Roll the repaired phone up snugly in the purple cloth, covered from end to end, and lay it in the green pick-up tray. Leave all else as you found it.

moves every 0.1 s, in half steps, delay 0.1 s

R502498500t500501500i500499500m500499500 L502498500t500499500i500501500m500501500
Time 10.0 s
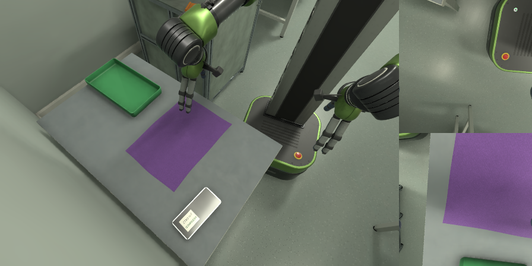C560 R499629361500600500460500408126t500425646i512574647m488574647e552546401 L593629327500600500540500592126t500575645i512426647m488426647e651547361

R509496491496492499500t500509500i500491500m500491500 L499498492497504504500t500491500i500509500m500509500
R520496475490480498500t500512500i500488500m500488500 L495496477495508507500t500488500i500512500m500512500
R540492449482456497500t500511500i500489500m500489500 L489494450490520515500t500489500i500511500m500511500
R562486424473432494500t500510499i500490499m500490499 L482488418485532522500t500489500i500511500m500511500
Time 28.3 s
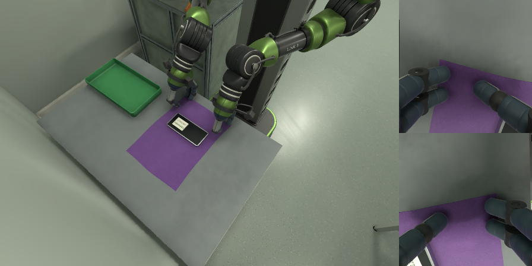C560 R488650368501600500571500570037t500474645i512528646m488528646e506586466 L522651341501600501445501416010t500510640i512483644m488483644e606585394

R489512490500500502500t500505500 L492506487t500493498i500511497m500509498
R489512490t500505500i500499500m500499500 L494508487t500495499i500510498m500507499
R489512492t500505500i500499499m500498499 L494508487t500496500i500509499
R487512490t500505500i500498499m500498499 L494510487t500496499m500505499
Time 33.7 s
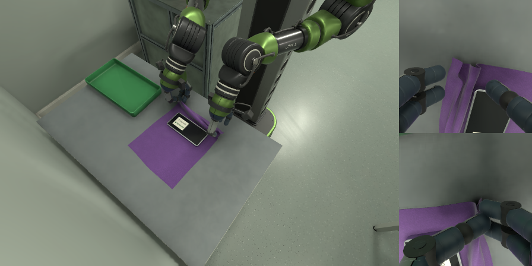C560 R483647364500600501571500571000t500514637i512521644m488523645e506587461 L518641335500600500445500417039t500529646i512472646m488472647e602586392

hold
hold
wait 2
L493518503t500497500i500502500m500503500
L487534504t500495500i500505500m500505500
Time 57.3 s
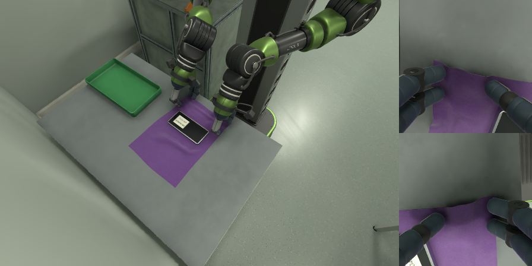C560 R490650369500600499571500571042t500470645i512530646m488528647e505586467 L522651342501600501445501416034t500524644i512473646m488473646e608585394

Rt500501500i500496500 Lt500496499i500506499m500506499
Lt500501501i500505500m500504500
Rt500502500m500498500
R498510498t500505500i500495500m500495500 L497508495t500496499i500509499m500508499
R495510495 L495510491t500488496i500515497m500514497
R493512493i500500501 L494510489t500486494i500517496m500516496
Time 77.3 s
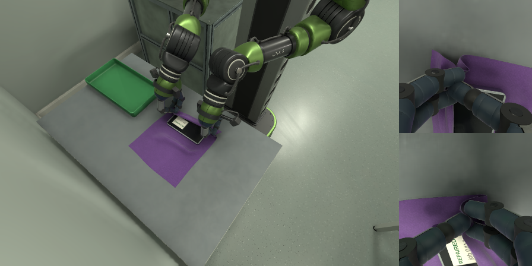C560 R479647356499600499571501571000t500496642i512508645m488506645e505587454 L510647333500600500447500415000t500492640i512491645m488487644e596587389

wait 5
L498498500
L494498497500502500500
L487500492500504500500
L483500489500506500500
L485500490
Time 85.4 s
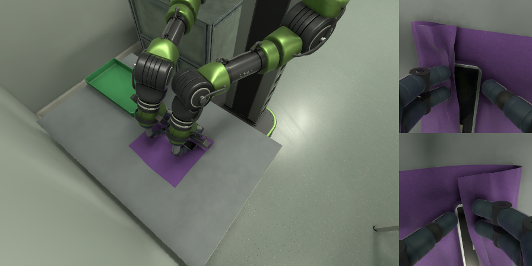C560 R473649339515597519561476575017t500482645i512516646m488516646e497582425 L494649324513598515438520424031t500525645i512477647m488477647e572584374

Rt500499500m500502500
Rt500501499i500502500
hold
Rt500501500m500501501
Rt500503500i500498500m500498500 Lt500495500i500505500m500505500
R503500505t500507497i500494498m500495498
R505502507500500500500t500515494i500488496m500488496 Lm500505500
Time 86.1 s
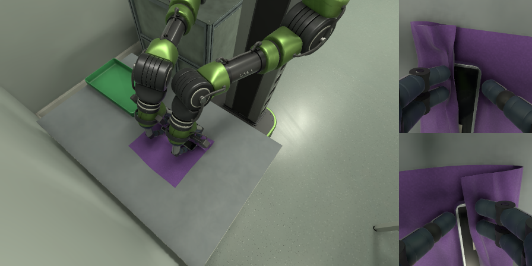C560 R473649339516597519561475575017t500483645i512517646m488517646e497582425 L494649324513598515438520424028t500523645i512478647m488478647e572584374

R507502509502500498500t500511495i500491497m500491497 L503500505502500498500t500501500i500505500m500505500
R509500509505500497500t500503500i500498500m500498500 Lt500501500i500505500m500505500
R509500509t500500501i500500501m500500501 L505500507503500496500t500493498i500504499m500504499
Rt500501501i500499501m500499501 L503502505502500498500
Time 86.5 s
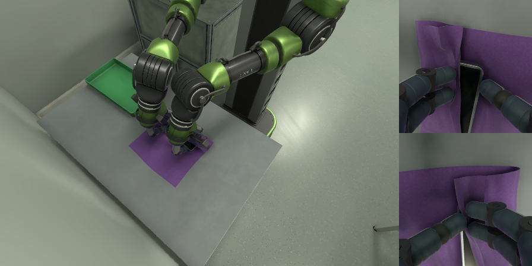C560 R474649340517596521561474575000t500492642i512509644m488509644e497582425 L494649324513598516438521424023t500523646i512484647m488483647e571584374

Rt500492504i500505502m500505502 Lm500503499
Rt500490504i500505502m500505502 Lt500495499i500502499
Rt500489504 L502500500
Rt500493502m500504502 Lt500497500m500502500
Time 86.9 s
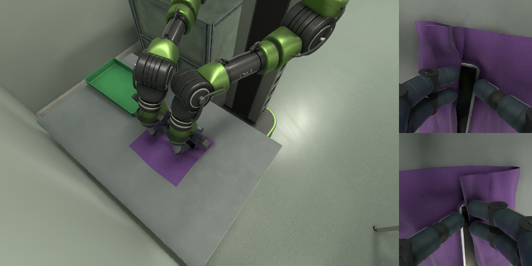C560 R475649340517596521561473575010t500485645i512513646m488512645e497582425 L495649325514597517438522425014t500516644i512485645m488485646e571584374

R500498502t500499500i500502501 Lm500502499
Rt500502500m500503502 L500500502i500501500m500503499
Rt500503499m500503501 Lt500498499i500502500
R502500500
hold
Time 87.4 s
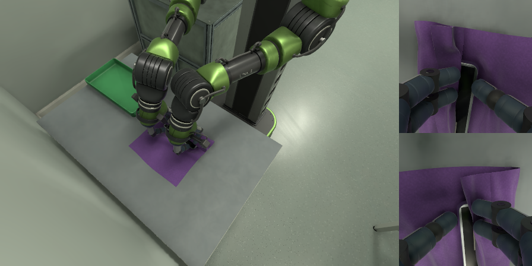C560 R474649341517596521561473575014t500484646i512515647m488516647e497582425 L495649324514597517438522425011t500514644i512487645m488486646e571584374

Ri500499500 Lt500498500m500503500
R504500503500500500500 L504500503t500498500i500502500
R507502507m500500501 L505500505502500498500t500497499i500503499m500504499
R509502509502500498500m500499500 L507500507505500497500t500496498i500504499m500505498
R510502514505500497500 L508500511505500495500t500495498i500504499m500506498
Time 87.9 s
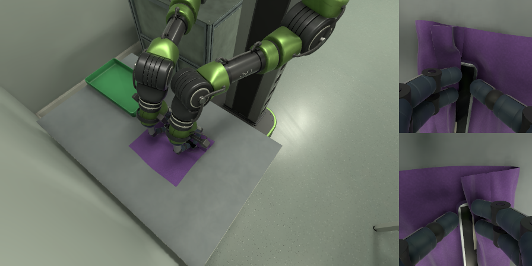C560 R475649341517596521561473574013t500484645i512514647m488516647e497582426 L495649325515597518438523425007t500512643i512489645m488487646e571584374

R512502514 L510500512507500495500t500495499i500503499
R512502514505500497500i500501500 L508500511507500495500t500506504i500495502m500496502
R510502512 L509500509507500495500t500509504
R507502509502500498500m500499500 L507500509t500510504
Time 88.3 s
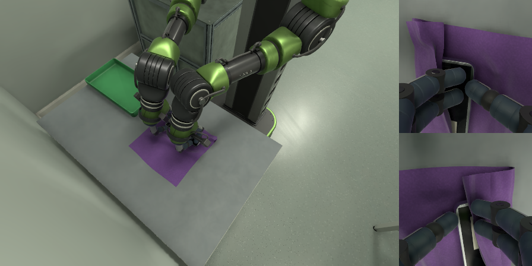C560 R477649343519595524560470574014t500484645i512514647m488515647e498582426 L496649326517596521439528426003t500510643i512489645m488489645e571584373

R505502507502500498500 L507502507503500496500t500508503
Rt500501500
Lt500502501m500499500
L502500502
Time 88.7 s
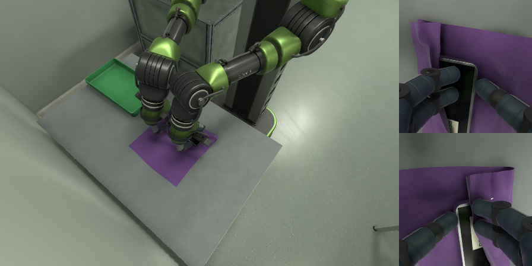C560 R477649343520595525560468573014t500484646i512515647m488515647e498582426 L497649327519595523440530426016t500519647i512486646m488486646e570584373

Rm500498499 Lt500500501
Lt500499500
Rt500502500
Lt500498499
hold
Lt500498499
Ri500499500 Lt500498499
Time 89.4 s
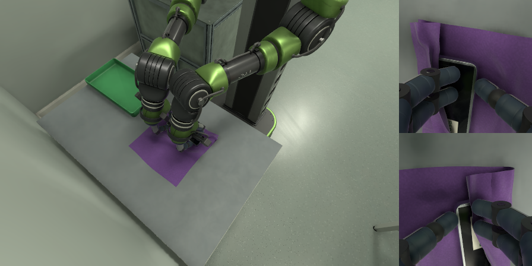C560 R477649343520595525560468573014t500484646i512515647m488515646e498582426 L497649327519595523440530426014t500517646i512486646m488486646e570584373

Lt500498499
Lt500498499
Rt500502499
hold
Rm500498500
hold
hold
Lt500499500
hold
hold
Rm500499500
hold
hold
hold
Ri500501500
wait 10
Rm500499500
Lt500500501
hold
hold
hold
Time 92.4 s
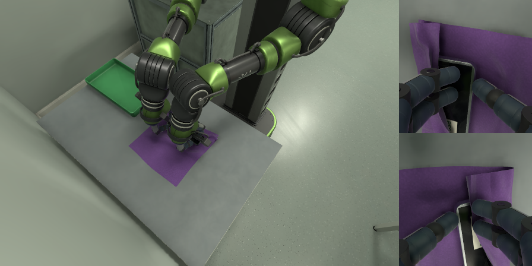C560 R477649343520595525560468573013t500484645i512515647m488515647e498582426 L497649327519595523440530426013t500516646i512486646m488486646e570584373

Lt500500499
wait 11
Rt500502500
hold
Rm500498499
hold
hold
hold
Ri500499500
Rt500501499
Rm500497500
hold
hold
hold
hold
Rt500501500
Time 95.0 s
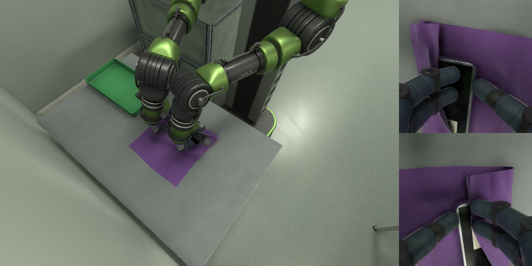C560 R477649343520595525560468573013t500484645i512514647m488515647e498582426 L497649328519595523440530426013t500516645i512486646m488486646e570584373

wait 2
R499496504t500499500i500502500m500499499 L500494502t500502500i500498500m500498500
R499490504t500490500i500510500m500508499 L502488502t500510500i500489500m500489500
R501484504498500502500t500489500m500510499 L502482502498500502500t500518500i500481500m500481500
R502480502495500503500t500492500m500509500 L505480505495500503500t500517500i500483500m500483500
R503482505493500507500 L507482509493500507500
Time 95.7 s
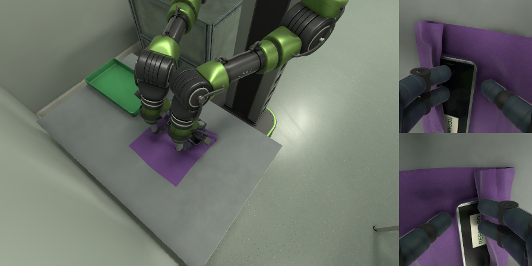C560 R477647344520595524560469574031t500475646i512523647m488522646e498583427 L497647328519596522439529426043t500531646i512471647m488471647e571584374

R505486505491500509500 L508486511488500510500i500495500
R505492505488500510500 L512494514486500512500
R505498507488500510500 L512498514484500514500
R503506507489500508500 L510504514486500512500
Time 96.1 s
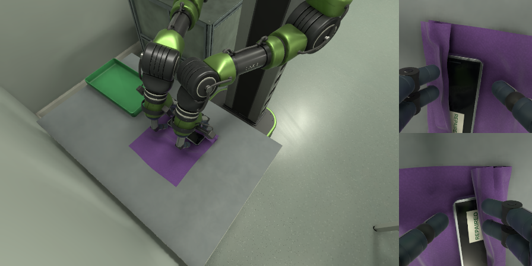C560 R478645344514597518562477575032t500474646i512524647m488524646e500584432 L499645329512598515438519424052t500535645i512466647m488466646e578586378

R503510505491500507500 L508510511489500508500
R502514502 L505514507493500505500
R502514502 L503514505
R502514502 L502512502
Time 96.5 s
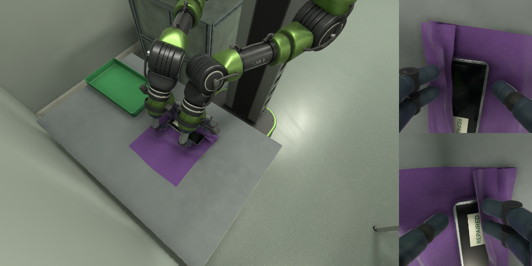C560 R478648345511598514562482576032t500474646i512524647m488524646e501585435 L500647331508599510437513423052t500535645i512466647m488466646e582586381

R502510502 L502510502
R502506502 L502508500
R502504502
hold
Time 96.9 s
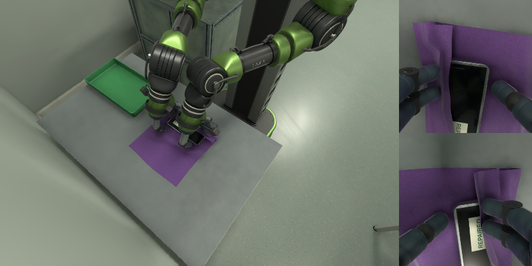C560 R478649345511598514562482576032t500474646i512524646m488524646e501585435 L500649331508599510437513423052t500535645i512466647m488466646e582586381

hold
Rt500504500i500496500m500497501 L500504502t500496500i500504500m500504500
R501500504500500498500t500508500i500493500m500494501 L500506500502500500500t500488500i500512500m500512500
R500500502503500496500t500508498i500494499m500495499 L498506500502500498500t500488500
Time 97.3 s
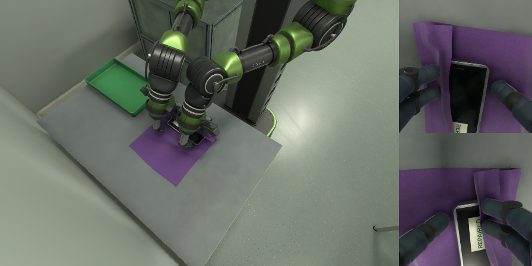C560 R478649345512598514562482576027t500478646i512522646m488522647e500585434 L500649331508599510437513423046t500531646i512468647m488468646e581586381

R496502499505500495500t500516494i500488496m500488496 L497506495502500498500i500512500m500512500
R495502495509500493500t500516494i500488496m500487496 L497506495503500496500t500502499i500512500m500512500
R495500493509500493500t500508497i500494498m500493498 L497506495505500497500t500500499i500501500m500509500
R495500493511500492500t500501501i500498501m500498501 L497506495505500497500t500492498i500504499m500504499
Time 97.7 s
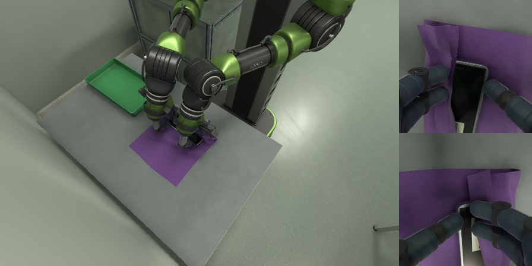C560 R478649344515597518561476575001t500492641i512510643m488510643e499584431 L499649330510599512437516424035t500529645i512477647m488477647e579586379

R495500493511500492500t500500501i500499501m500499501 L497506493505500497500i500503498
R493498493t500502500i500497500m500498500 L495506493505500495500i500503499
R495498495505500497500t500504499i500496499m500496499 L497506495507500495500t500494499i500503499m500503499
R497498495t500505499i500495499m500495499 L497504495507500493500m500504499
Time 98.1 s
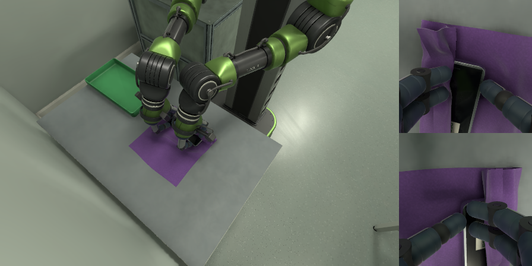C560 R476649343519595524560470574000t500493641i512509644m488509644e498582426 L498649328513598516438521424028t500522645i512478646m488476646e576585377

R497498495t500491504i500506503m500505503 L497504495509500493500t500496499
R497498495i500507503 L495504493511500492500
R497498495t500491504m500507503 L495502493512500490500i500503500
R497500495m500505502 L493502493m500503500
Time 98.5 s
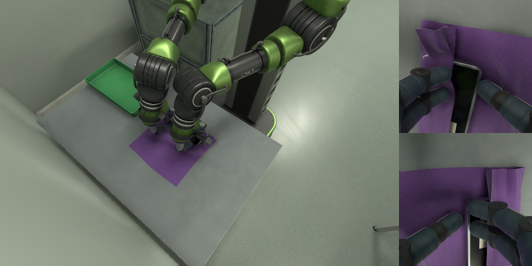C560 R476649342519595524560469574010t500486645i512513646m488512646e497582425 L497649327518596522439528426023t500519644i512478646m488479646e571584373

R497500495m500504501 L495500493t500499500m500503500
R497498495 L495498493t500498500i500503499m500503499
R497496495 L495496493500500500500t500498500i500504499m500504499
R495492495 L493492493t500496499i500504499m500505499
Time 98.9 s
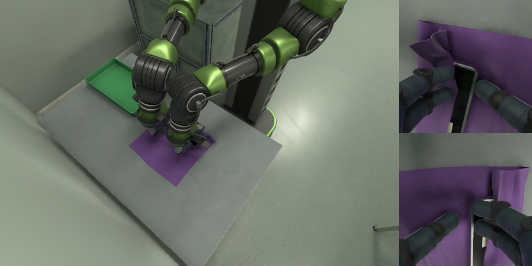C560 R475649341519595524560469574013t500485646i512514646m488516647e497581424 L496649326520595524440531426018t500517644i512481645m488481645e568583372

R495486495m500499500 L493486493t500496499i500504499m500505499
R496482497m500498499 L495482495t500495499i500505499m500505499
R498482498 L498482498t500501503i500501502m500501502
R500488500 L500488500t500502503i500501502m500501502
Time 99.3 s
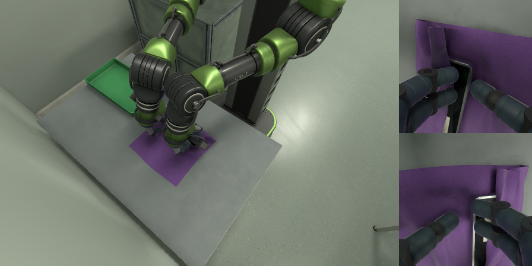C560 R474647340519595524560470574012t500485646i512514646m488515647e496581423 L495647325520595524440531426010t500513643i512486645m488486645e567583371

Lt500499500i500501500m500502500
Lt500501500i500501500m500501500
Lt500501500
Lt500502501
L502496502
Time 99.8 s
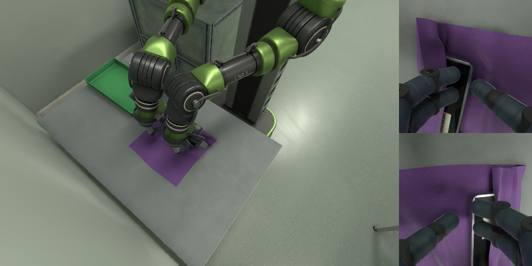C560 R474646340519595524560469574012t500485646i512514646m488514646e496581423 L495646325520595524440531426012t500515645i512486646m488486646e567583371

R500496500 L500494502
L500492500
hold
L502498500
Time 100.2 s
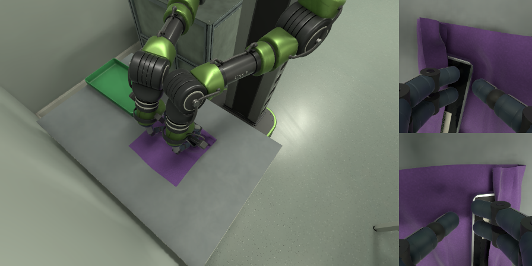C560 R474646340519595524560469574012t500485646i512514646m488514646e496581423 L495646324520595524440531426012t500515645i512486646m488486646e567583371

hold
hold
R501500504505500495500 L500504502505500497500
R503504507509500491500 L500508502509500493500
R505510509509500491500 L500512502509500493500
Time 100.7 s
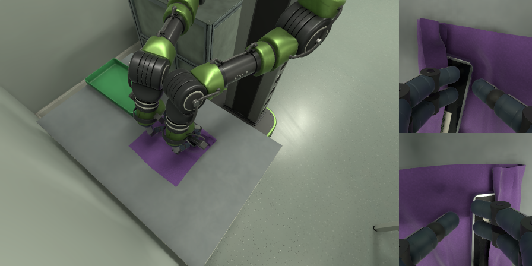C560 R474646340520595525560468573012t500485646i512514646m488514646e496580422 L495646325521595525440532427012t500515645i512486646m488486646e566582370

R508514511 L504514503
R512514514 L505512507
R514510514 L509508509
R512506514 L510502512
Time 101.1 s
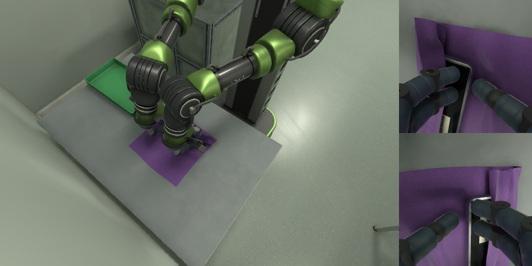C560 R475648342523593528559463572012t500485646i512514646m488514646e496581422 L495649325523593528441536428012t500515645i512486646m488486646e565582369

R510504514 L512502514
R508502511 L512500514
R508500511 L512500514
R507498509 L510498512
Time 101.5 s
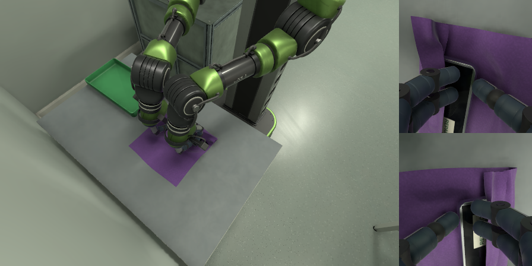C560 R477649344523593528559463572012t500485646i512514646m488514646e497581424 L497649327523593528441536428012t500515645i512486646m488486646e567583371

R507498509 L508498511
hold
hold
hold
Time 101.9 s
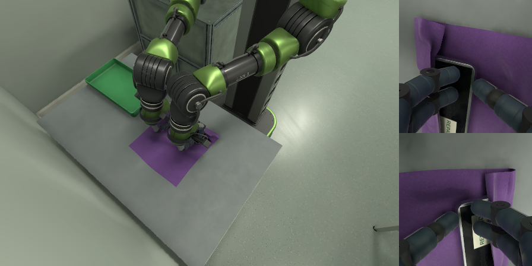C560 R478649345523593528559463572012t500485646i512514646m488514646e497582425 L498649329523593528441536428012t500516645i512486646m488486646e569583372

hold
hold
hold
R495492495t500493500i500507500m500507500 L497492495t500507500i500493500m500492500
R488482488498502502500t500485500i500515500m500515500 L490484486500498500500t500516500i500484500m500484500
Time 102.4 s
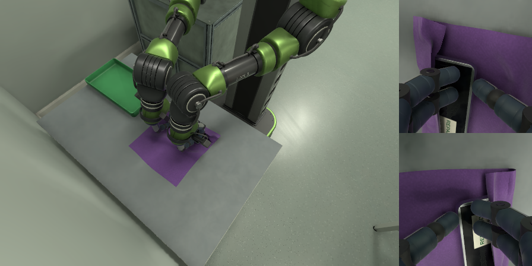C560 R478649345523593528559463572013t500485646i512514646m488514646e497582425 L498649328523593528441536428013t500516645i512486646m488486646e568583372

R472472473495506503500t500484500i500516500m500516500 L479472466495492503500i500484500m500484500
R459468465491514509500 L473468451491486507500
R449470462488520512500 L473470441484478510500t500504500
R447478466483526516500 L477478440482474511500t500502500
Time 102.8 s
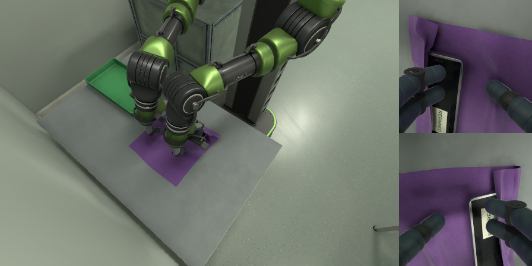C560 R473645340522595524563467570044t500469646i512530646m488530646e495580422 L494644322519595526444533424044t500531645i512470646m488470646e565582369

R446484470483530520500 L481484440478470513500
R448488472483532522500 L482488443476470513500
R448488472483532522500 L482488443476470513500
R450488472485530522500 L482490443476470511500
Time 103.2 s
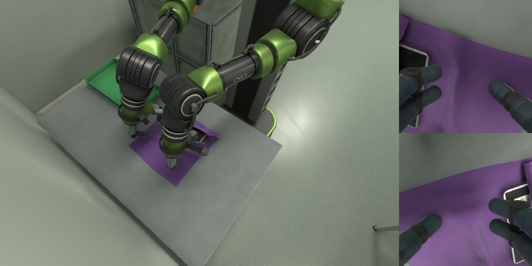C560 R463642334514598511578482560046t500468646i512531646m488531646e494580421 L490642311508598516457518412046t500532645i512469646m488469646e564581367

R451490474487528520500 L482490447476472509500
R457492475489524521500 L485492453479474507500
R468494481492518515500 L487492466483480506500
R479494489494514511500 L491494476487486504500
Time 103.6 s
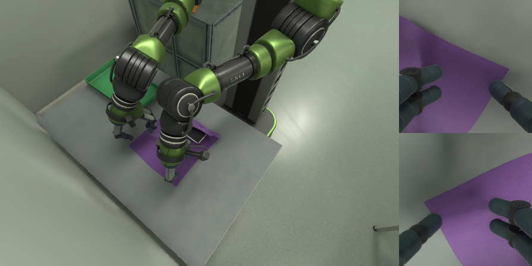C560 R454641329504600502588496547046t500468646i512531646m488531646e494579418 L487641302502600504472505404046t500532645i512469646m488469646e562580366

hold
R496496499
R500498500500500502500
hold
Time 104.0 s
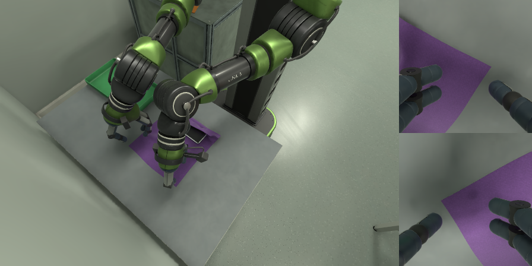C560 R452640327500600500590500543046t500468646i512531646m488531646e493578418 L486640299500600500476500403046t500532645i512469646m488469646e561580366

hold
R504516503t500501499 L501518504t500499500
R506534503t500505499i500497500m500497500 L503536507t500496500i500503500m500503500
R507544505500500498500t500501500i500500501m500501500 L503544509t500499500i500500501m500500501
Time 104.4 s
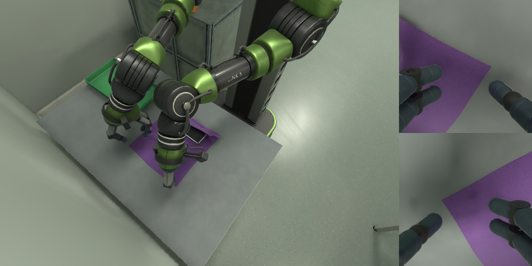C560 R452641327500600500590500543046t500468645i512531646m488531646e494578418 L486642299500600500476500403046t500532645i512469646m488469646e561580366

R506538503t500503500i500497500m500498500 L501538506502502500500t500496500i500503500m500503500
R506530503t500498500i500501500m500500501 L501528504t500501500i500499500m500499500
R504522503i500500499m500499500 L502522502i500500499m500500499
R502518502t500498500i500501500 L502516502i500499500m500499500
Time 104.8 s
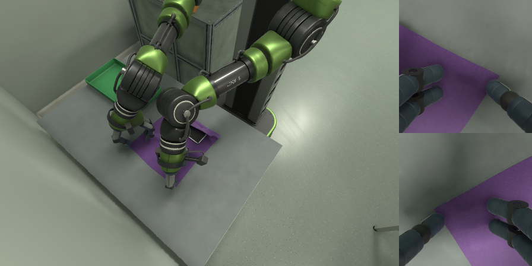C560 R453648328501600500590499544043t500470645i512530647m488530647e493578417 L486648300501600501475501403042t500529645i512470647m488470647e561580365

R502514502 L502514502
R502510502 L502510502
R502508502 L502510502
R502508502
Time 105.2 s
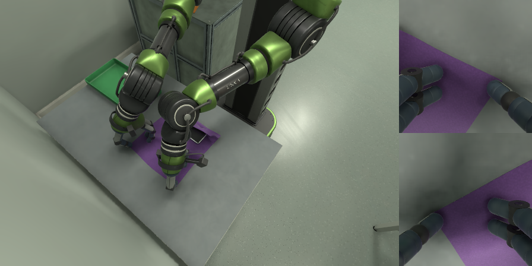C560 R453650328500600500590500544044t500469645i512530647m488529646e493578417 L486650300500600501475501403043t500530645i512470647m488470647e561580365

Rm500501500 Lt500501500
hold
hold
R502508502t500504500i500495500m500496500 L501508504t500496500i500505500m500505500
R504510503502500498500 L501510506
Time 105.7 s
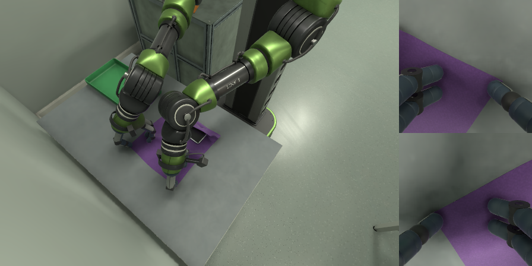C560 R453650328500600500590500544044t500469645i512530646m488529646e493578416 L486650300500600501475501403043t500530645i512470646m488470646e561580365

R505512505 L503510509
R509512505t500499500i500500501m500496500 L503510509t500501500i500505500m500505500
R511512508500498498500m500496500 L504510511m500505500
R511512508i500501500m500496500 L504510511i500505500m500505500
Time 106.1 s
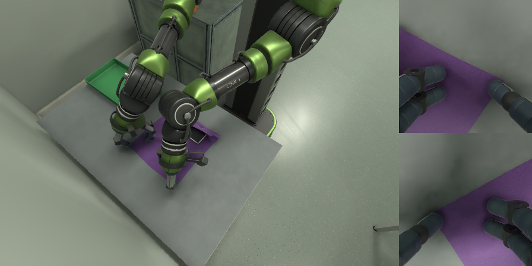C560 R454650328500600500590499544042t500467645i512528647m488524646e493578416 L486650301500600501475501403041t500532645i512473646m488474646e561580366

R511510508t500500501m500496500 L504510511t500500501i500505500m500505500
R511512508t500500501m500496500 L504510511t500500501m500505500
R511512508m500496500 L504512511i500504500m500505500
R511512508t500501499m500496500 L504512511t500499500i500505500m500505500
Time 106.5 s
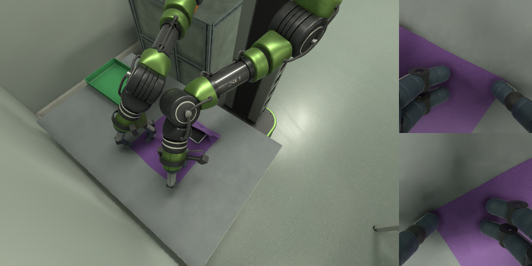C560 R455650328500600500590500544044t500464646i512529646m488520646e494578418 L487650302500600500475500403041t500536646i512477646m488478647e562580367

R513512508t500501499m500496500 L504512511t500499499m500505500
R513512508503500496500t500501500m500496501 L504512513t500499499i500505500m500505500
R511512508t500500501m500496501 Lt500499500m500505500
Rm500496501 L502510510t500499500i500504500m500505500
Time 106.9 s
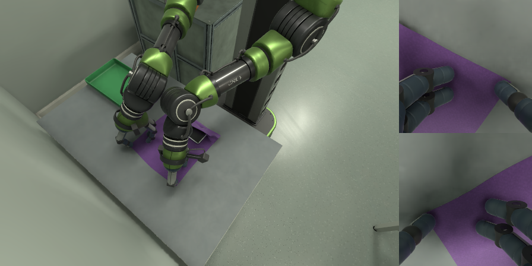C560 R456650329500600500590500544045t500460646i512528646m488516646e494579418 L487650303500600500475500403039t500538645i512482646m488483646e563581367

R509514505t500501500m500495500 Lt500499500i500504500m500504500
R507514505t500500499m500495500 L503510507t500499500i500504500m500504500
Rm500495500 L501512504t500499500i500504500m500504500
R503512505t500504500i500498500m500498499 Lt500499500m500504500
